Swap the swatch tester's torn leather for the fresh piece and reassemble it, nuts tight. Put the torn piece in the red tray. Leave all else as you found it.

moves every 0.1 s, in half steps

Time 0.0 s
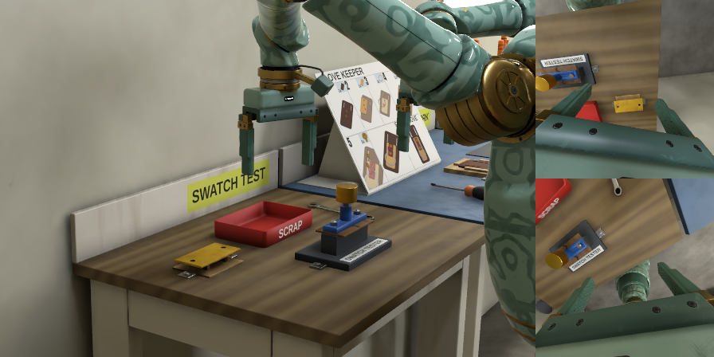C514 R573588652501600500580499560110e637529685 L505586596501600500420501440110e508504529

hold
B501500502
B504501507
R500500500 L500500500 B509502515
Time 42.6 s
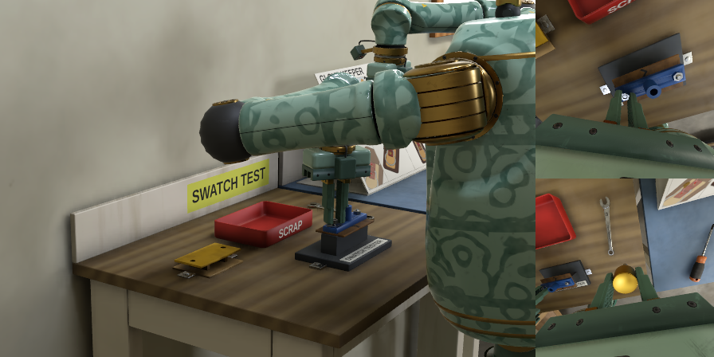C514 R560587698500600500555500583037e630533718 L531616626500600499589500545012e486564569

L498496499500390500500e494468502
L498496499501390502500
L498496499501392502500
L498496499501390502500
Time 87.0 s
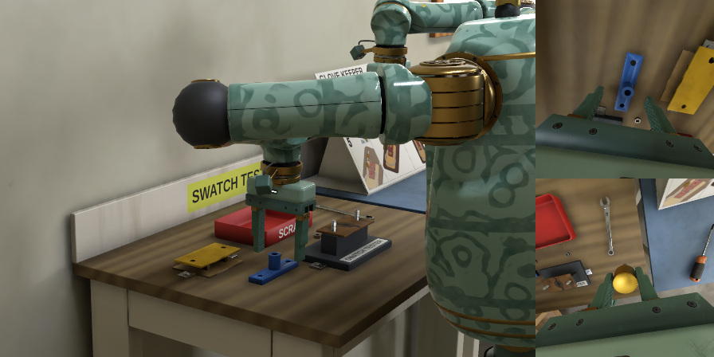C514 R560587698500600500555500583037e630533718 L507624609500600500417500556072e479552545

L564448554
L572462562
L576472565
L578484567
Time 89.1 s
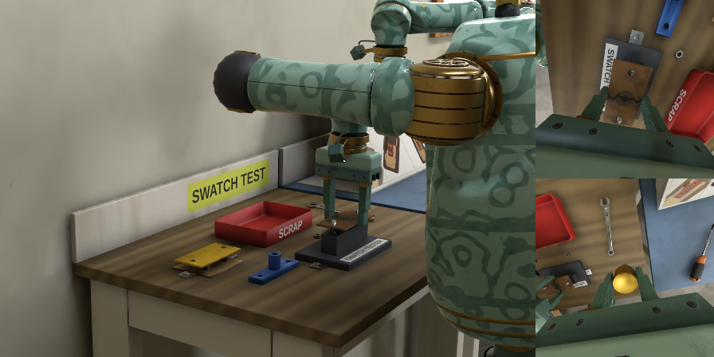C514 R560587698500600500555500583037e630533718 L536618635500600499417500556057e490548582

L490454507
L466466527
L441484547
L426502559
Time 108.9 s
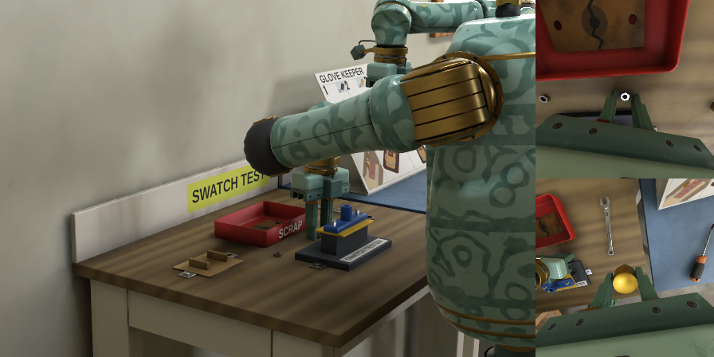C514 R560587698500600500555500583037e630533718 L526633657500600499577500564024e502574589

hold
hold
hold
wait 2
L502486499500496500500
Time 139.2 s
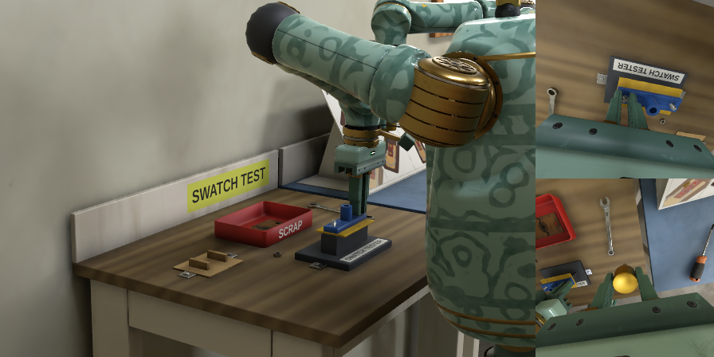C514 R560587698500600500555500583037e630533718 L542617644500600499436499423012e502530594

L500500500500604500500
L501500502500604500500
L502500501500606500500
L502500501500604500500
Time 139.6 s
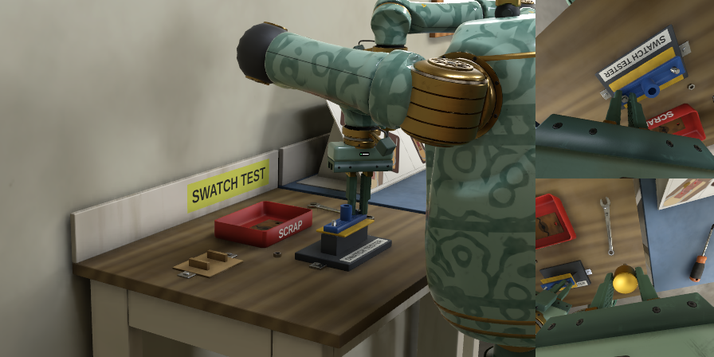C514 R560587698500600500555500583037e630533718 L542617644500600500401499489012e499538592

L502500501500604500500e490544495
L502500501498606501500
L502500501498608499500
L504500501499606498500
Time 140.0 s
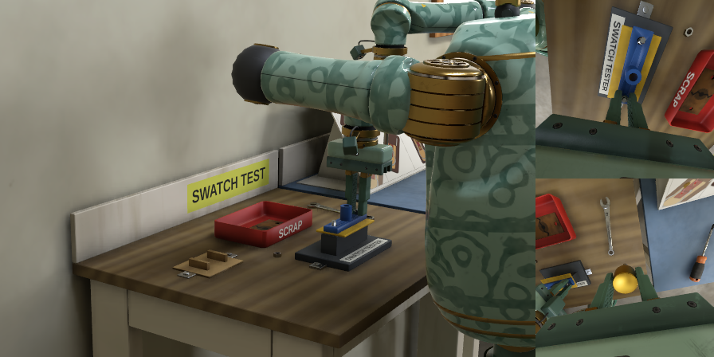C514 R560587698500600500555500583037e630533718 L542617644499600499420500561012e497546591

L504500501499606498500
L504500501499606498500
L504500501499604498500
L506500498499604498500e501542496
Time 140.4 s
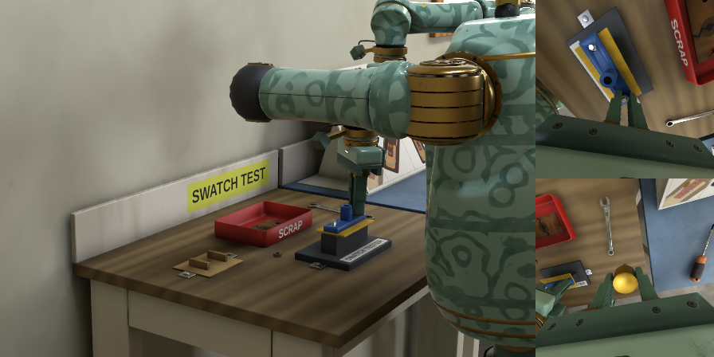C514 R560587698500600500555500583037e630533718 L542617645499600499484500599012e496553590

L506500498499606498500
L506500498499606498500
L505500496498606499500
L505500496498606499500
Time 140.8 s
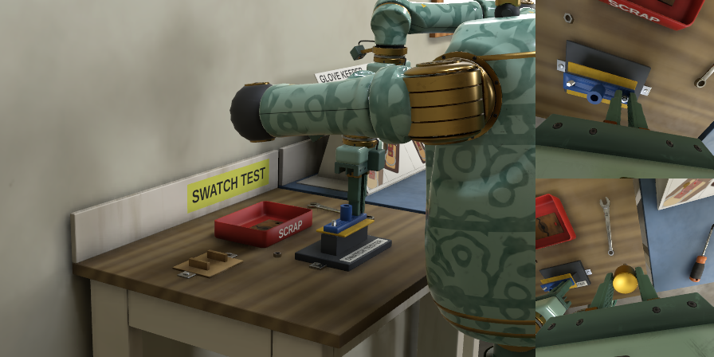C514 R560587698500600500555500583037e630533718 L542617645500600500557500582012e497560589

L505502496498606501500e507540496
L505502494498604501500
L505502494498598499500
L505502494498590499500
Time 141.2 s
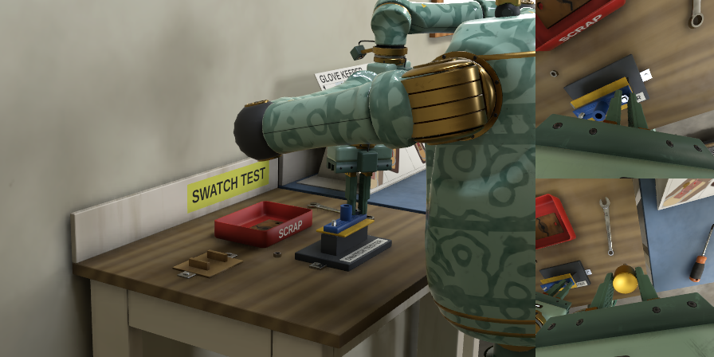C514 R560587698500600500555500583037e630533718 L542617645500600500597500524012e498567588

L503502495498574499500
L503502495498558501500
L502502493498546501500
L502502493498540501500e506520498
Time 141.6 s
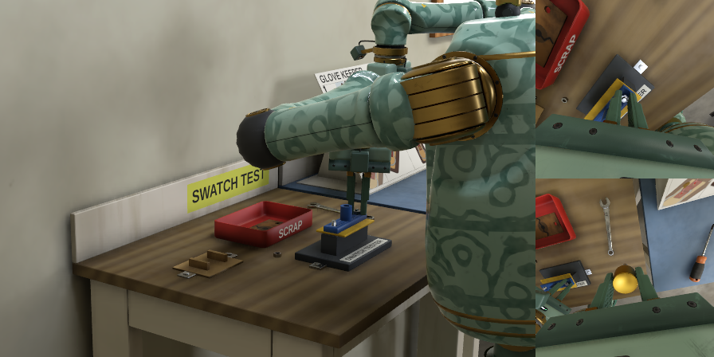C514 R560587698500600500555500583037e630533718 L542617645500600500599500485012e499571588

L502502493498534499500
L502502493498528499500
L503502495498518501500
hold
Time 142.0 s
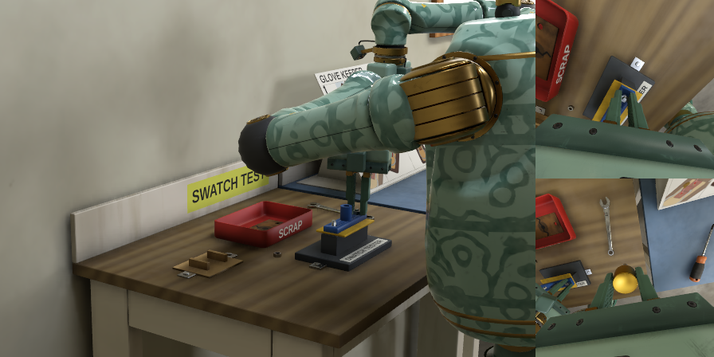C514 R560587698500600500555500583037e630533718 L542617645500600500596500471012e500573587

hold
hold
L501502496500504500514
hold
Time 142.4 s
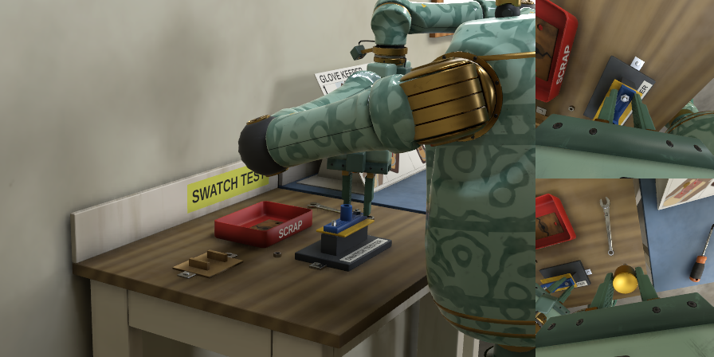C514 R560587698500600500555500583037e630533718 L542617645500600500595500470026e500573587

hold
hold
L501494498
L501482498
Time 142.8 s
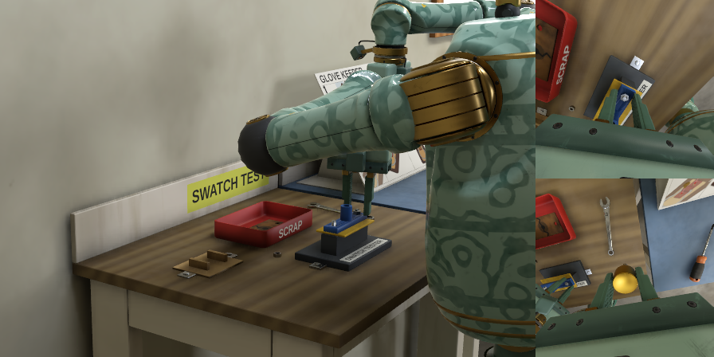C514 R560587698500600500555500583037e630533718 L542617645500600500595500469026e500573587

L494462495500490500500
L485444492500476500500
L464448484500452500500
L443470475500424500500
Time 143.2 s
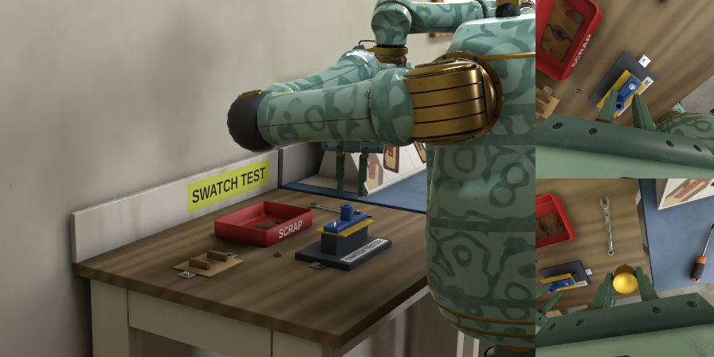C514 R561587698500600500555500583037e630533718 L537607643500600500600500494026e495563586

L429496471500406500500
L426514470500400500500e464488442
L428526469500400500500
L433536470500400500500
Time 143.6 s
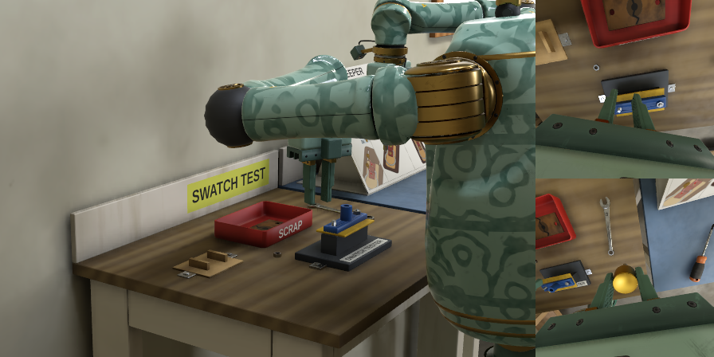C514 R560587698500600500555500583037e630533718 L522611636500600499579500562026e488559574

L435542471500400500500
L436548473500398500500
L443548477501404502500
L453548481501412502500
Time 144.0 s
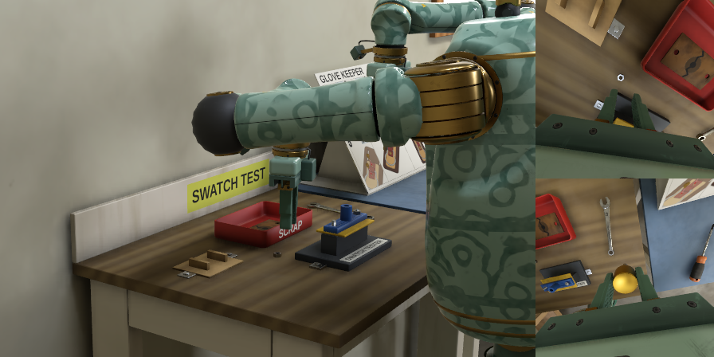C514 R560587698500600500555500583037e630533718 L509621631500600499519501598026e484560565

L469542486501432502500
L483532491500456500500
L493518496500476500500
hold
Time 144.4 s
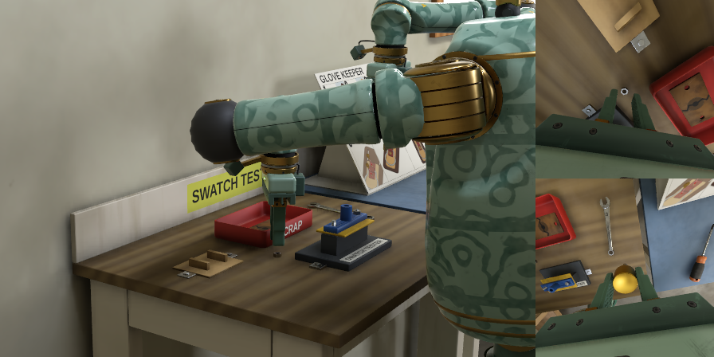C514 R560587698500600500555500583037e630533718 L506627630500600499489501599026e483563562

hold
hold
L503512497501502502497
L505524496500504500500
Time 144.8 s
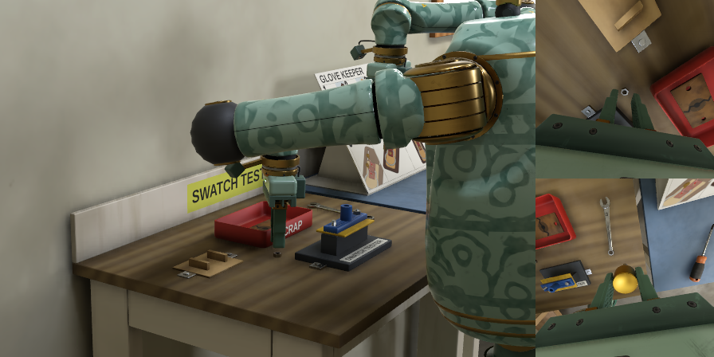C514 R560587698500600500555500583037e630533718 L506629630500600499490501599023e484563562

L503530497500504500500
L501526498
L499516498
hold
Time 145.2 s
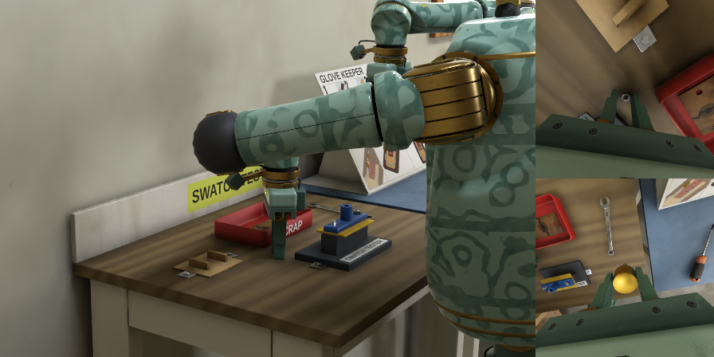C514 R560587698500600500555500583037e630533718 L506633629500600499491501600023e484567562

hold
hold
L502498499500500500477
hold
hold
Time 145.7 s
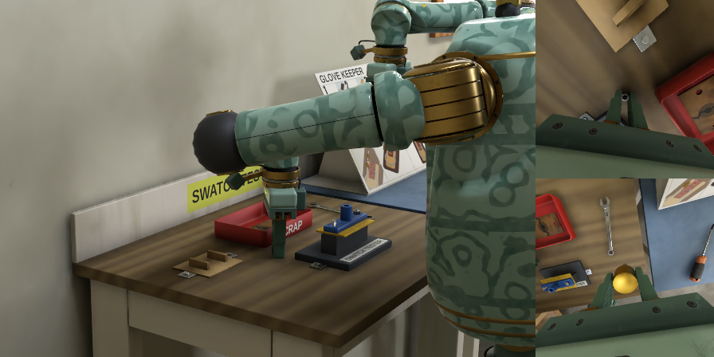C514 R560587698500600500555500583037e630533718 L506633630500600499491501600012e484567562

hold
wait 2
L500486500
L502472499500492500500
L508458498502468499500
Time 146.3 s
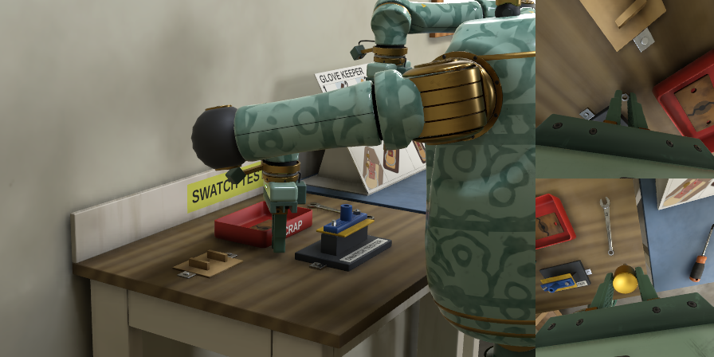C514 R560587698500600500555500583037e630533718 L506630630500600499486501599012e484565562

L512450499502440499500
L516452497500418500500
L522458496500406500500
L526462497500402500500
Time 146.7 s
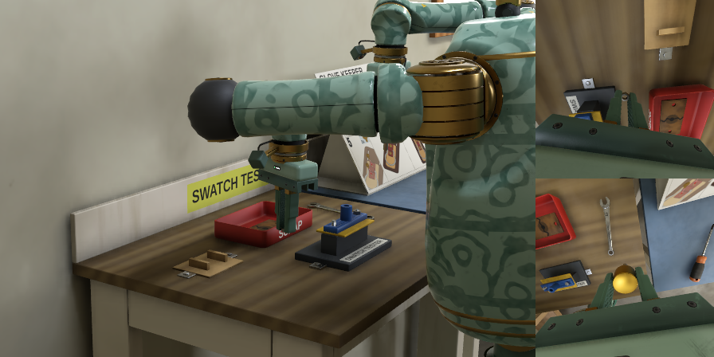C514 R560587698500600500555500583037e630533718 L510620629499600500432500573012e483555563

L526464497500398500500e498454509
L530468495499400498500
L532470495501398498500
L534470496502400499500
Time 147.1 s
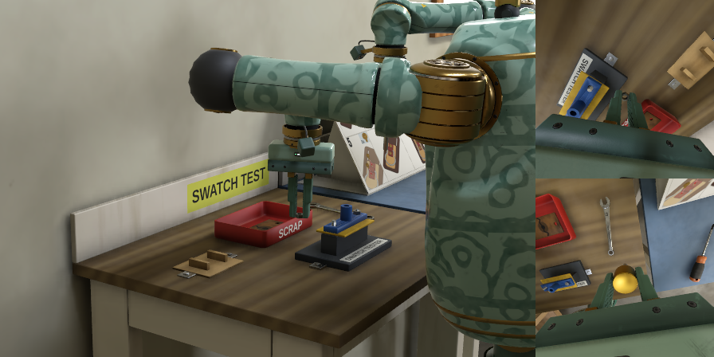C514 R560587698500600500555500583037e630533718 L516614628500600500400500509012e483545565

L536472494500398500500
L538476493500398500500
L538480495500402500500
L542482494502410499500
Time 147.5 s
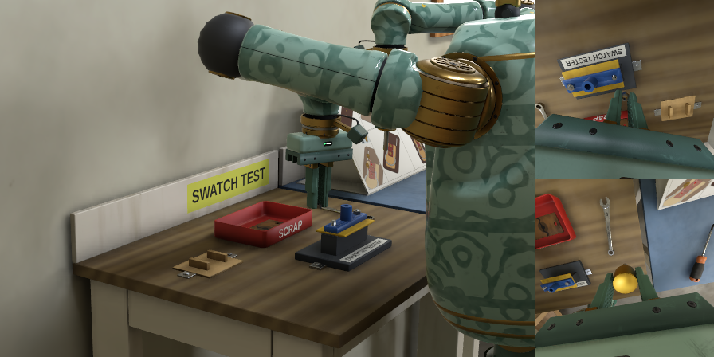C514 R560587698500600500555500583037e630533718 L524609627499600499419499441012e486533569

L544486493502422499500
L536498494499450498500
L524510495499476498500
hold
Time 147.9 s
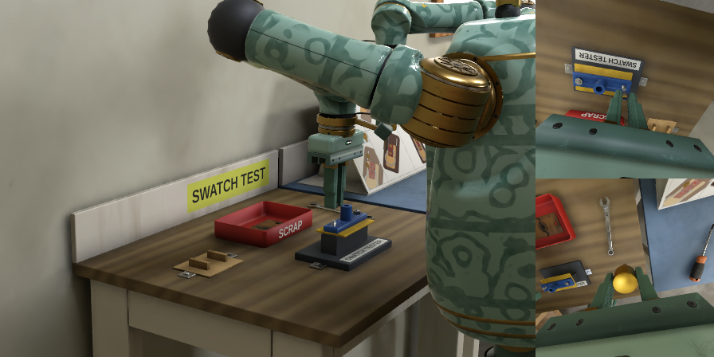C514 R560587698500600500555500583037e630533718 L530609626500600499441499419012e489527573

L504504499502498499500
hold
hold
L500506500
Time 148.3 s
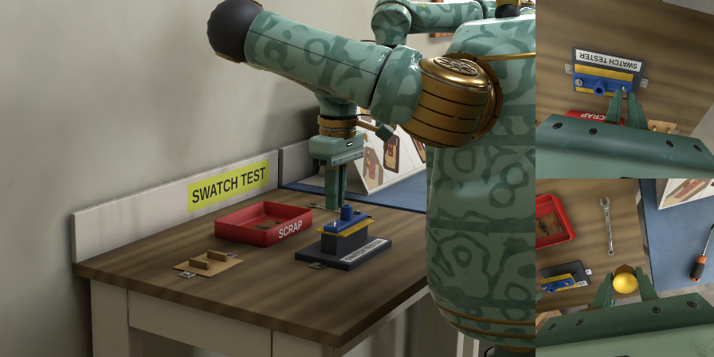C514 R560587698500600500555500583037e630533718 L530610626500600500442500419012e489528573

L500514500
L500520500
L500522500e497522505
L500518500e497520503
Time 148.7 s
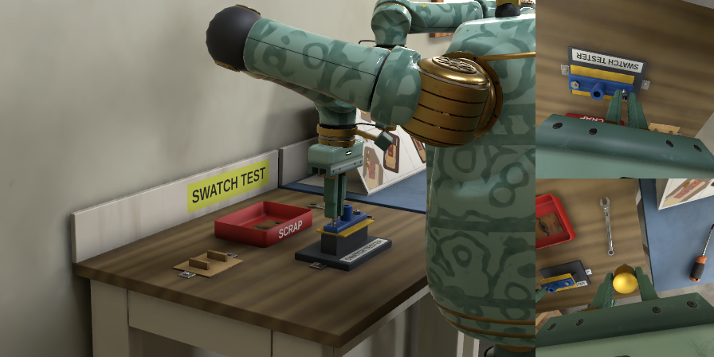C514 R560587698500600500555500583037e630533718 L530614626500600500441500419012e488531574

L501514498
L501510498
L502508499
hold
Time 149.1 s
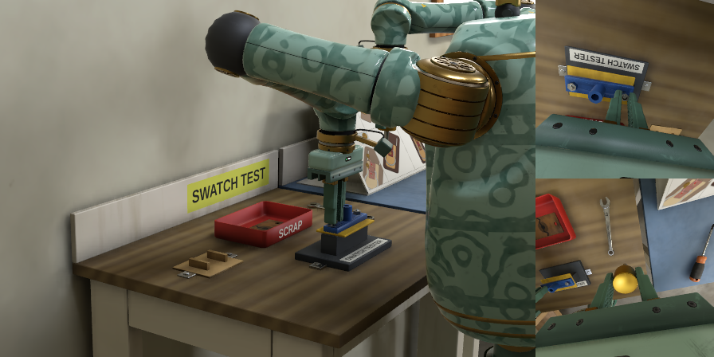C514 R560587698500600500555500583037e630533718 L530616626500600500441500419012e488533574

L501500498
hold
hold
L501500498498508501500
L501500498498522501500
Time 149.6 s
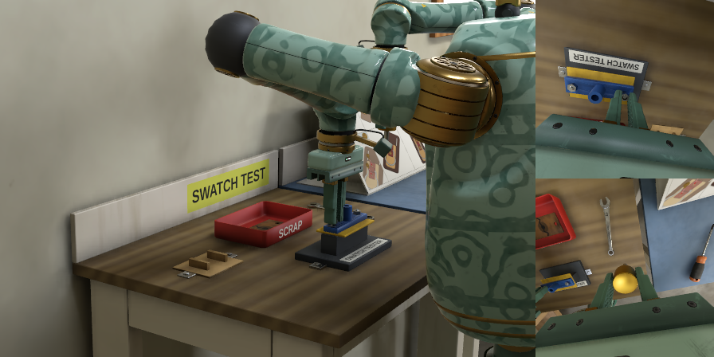C514 R560587698500600500555500583037e630533718 L530616626500600500438500421012e488533574

L501500498500552500500
L501500498498578501500
L501500496498598501500
L501500496498606501500
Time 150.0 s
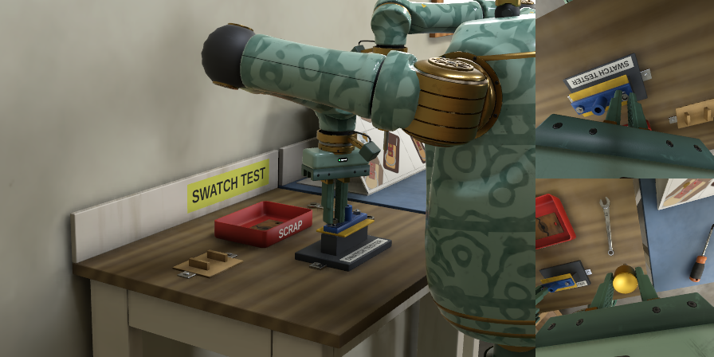C514 R560587698500600500555500583037e630533718 L530616627500600500405500469012e487537573

L501500496498612501500e491540490
L501500496498612501500
L501500496498612501500
L501500496498612501500
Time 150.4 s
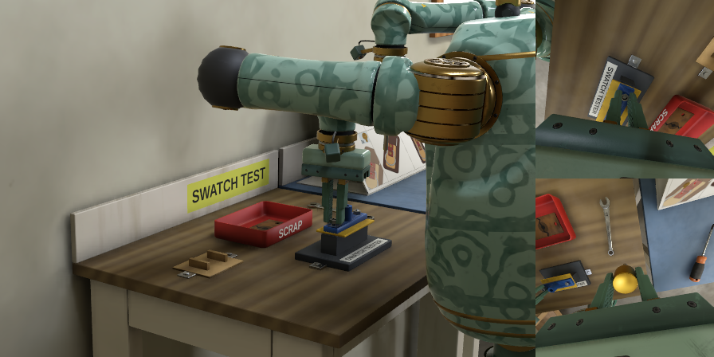C514 R560587698500600500555500583037e630533718 L530616627500600500412500547012e485545571

L501500496499612502500
L499500496499612502500
L499500496498612501500e498536494
L499500496498612501500
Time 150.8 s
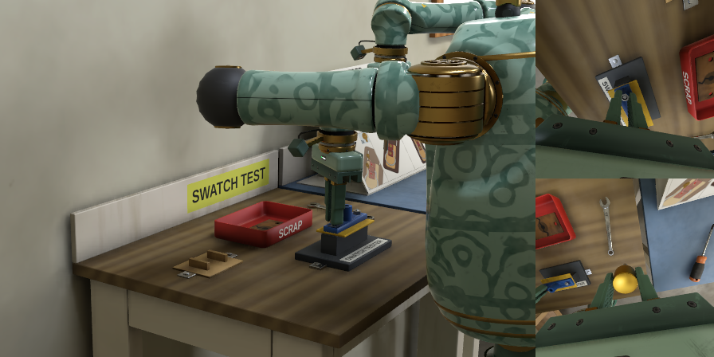C514 R561587698500600500555500583037e630533718 L530616626501600500474500597012e485552570

L499500496499612502500
L499500496499610502500e503538495
L499502496498610501500
L499502496498612501500
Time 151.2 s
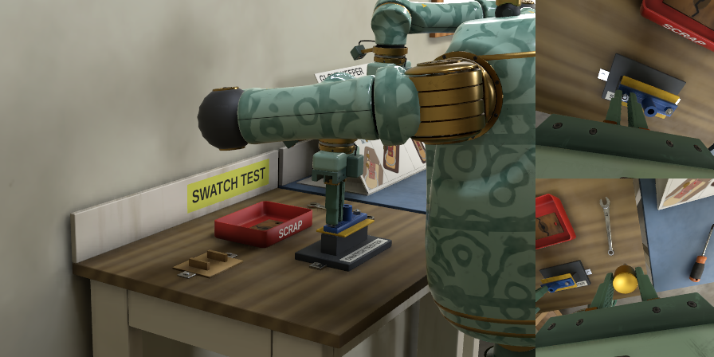C514 R560587698500600500555500583037e630533718 L530616626500600500552500585012e485560569

L499502496498612501500
L499502496498610501500
L499502496498612501500e507538496
L499502496498614501500
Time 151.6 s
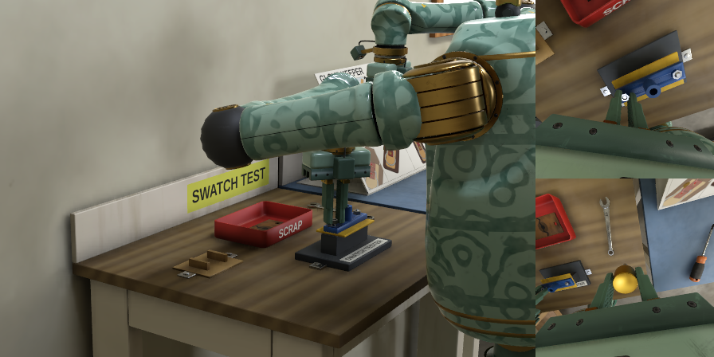C514 R560587698500600500555500583037e630533718 L530616626500600500598500521012e487566569

L499502496498612501500
L499502496498608501500
L499502496498592501500e510534499
L501502496498570501500
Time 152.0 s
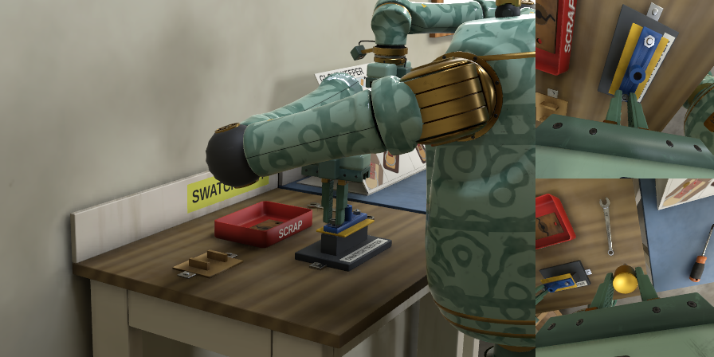C514 R560587698500600500555500583037e630533718 L530616626500600500588500452012e488573568

L501502496500540500500
hold
hold
hold
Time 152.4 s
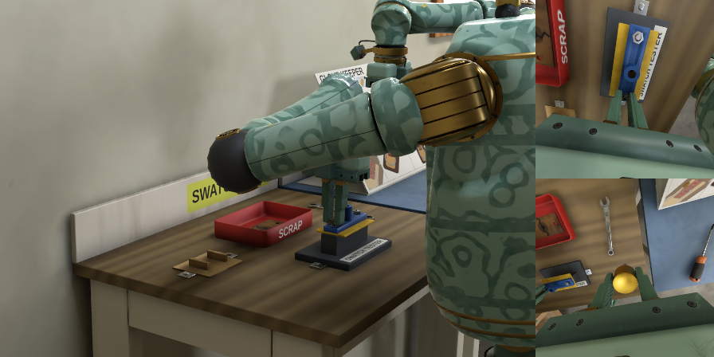C514 R560587698500600500555500583037e630533718 L530616626500600500581500442012e489575568

L501500496498490501510
L501500496498476501509
L501500498500446500500
L500498500500418500500
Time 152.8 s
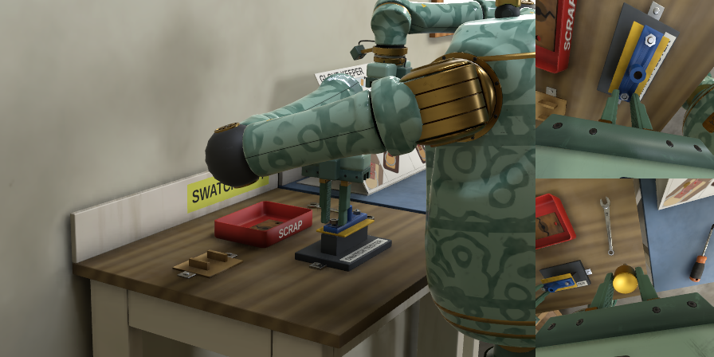C514 R560587698500600500555500583037e630533718 L530616626500600500594500466021e488573568

L500498500500400500500e492470502
L500498500502390499500
L500498500502386501500
L499498498500386500500
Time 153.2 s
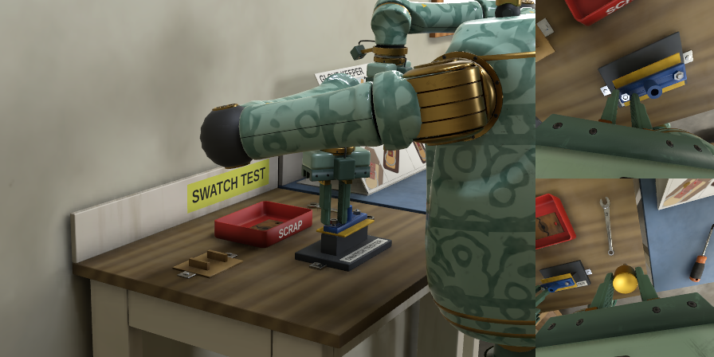C514 R560587698500600500555500583037e630533718 L530616626500600500590500543021e486566569

L500498500500386500500e493466504
L502498499502386499500
L502498499502386499500
L499498498500386500500
